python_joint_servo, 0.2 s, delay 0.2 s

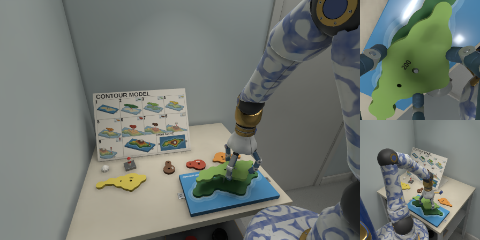R joints -70 22 -65 133 31 41 156, 371 70 91, 0 0 -100, -99 -11 0, 84, tips 0 -55 146, 40 21 146, -44 22 146. Torso joints 519. Base. Camera -49 376 529, 86 -21 -46, -23 -97 1
arm.servo_j([-1.222, 0.384, -1.126, 2.326, 0.544, 0.717, 2.726])
arm.gripper.move(0.084)
arm.move_thumb(0.000, -0.055, 0.146)
arm.move_index(0.040, 0.021, 0.146)
arm.move_middle(-0.044, 0.022, 0.146)
torso.move(0.519)
base.move(0.000, 0.000, 0.000)

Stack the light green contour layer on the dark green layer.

arm.servo_j([-1.210, 0.392, -1.113, 2.327, 0.554, 0.713, 2.718])
arm.gripper.move(0.069)
arm.move_thumb(0.000, -0.031, 0.144)
arm.move_index(0.025, 0.005, 0.142)
arm.move_middle(-0.024, 0.005, 0.142)
